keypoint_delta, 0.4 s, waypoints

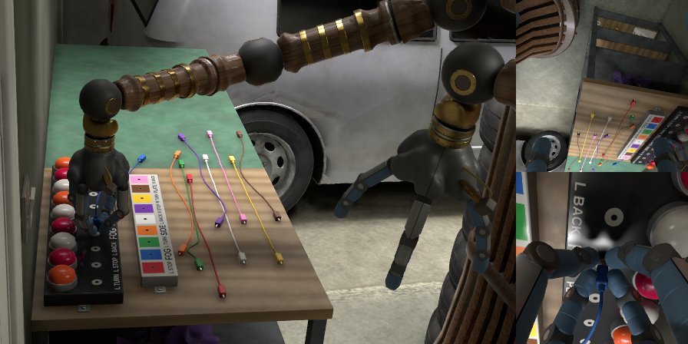R -260 823 1470, -2 100 5, -92 -4 39, 17, tips 0 -18 179, 17 1 179, 1 19 179, -18 -1 179. L 287 563 1050, -9 98 19, -35 15 -93, 195, tips 0 110 179, 110 0 179, 0 -110 179, -110 0 179. Base. Camera 885, 4 42 91, 100 -10 0

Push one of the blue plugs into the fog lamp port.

R499504499487500507515501495t500500500i500500500m490484491r516511491 L500500500 B500500500
